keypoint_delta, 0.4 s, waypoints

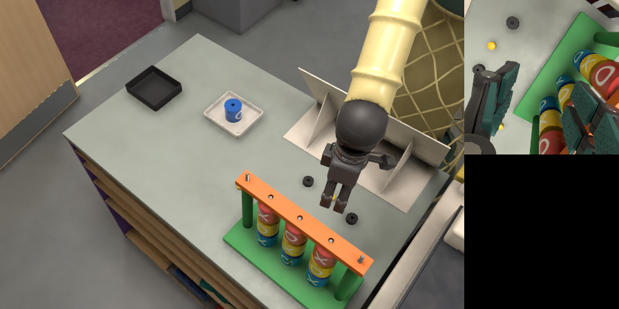R 200 782 447, 0 100 0, -43 0 -90, 58. Camera 1045, -3 82 57, 100 3 0

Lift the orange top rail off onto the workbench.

R427473453518500491486501511
